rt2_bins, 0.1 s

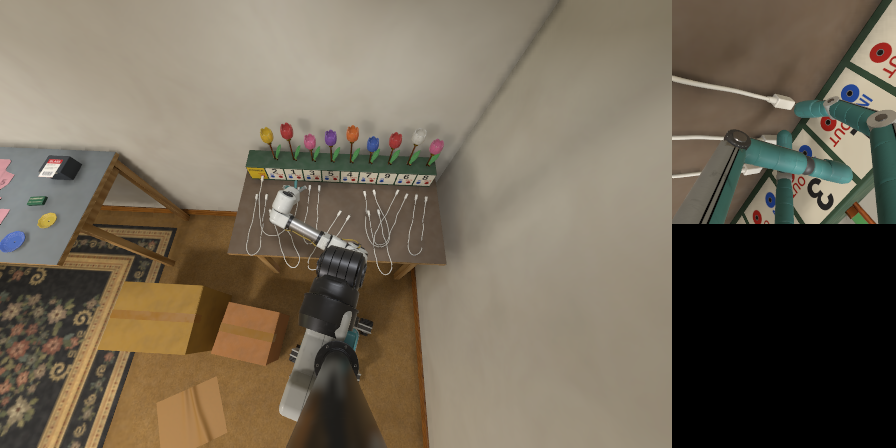R 390 -646 892, 16 -62 -76, 20 -74 65, 47, tips 0 54 154, 16 9 199, -15 9 199. Base. Head -72 66. Camera -8 -66 1991, 12 -38 -92, -95 -31 0

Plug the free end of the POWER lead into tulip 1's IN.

0 128 128 122 128 128 128 186 128 128 128 128 128 128 128 128 128 128 128 128 128 128
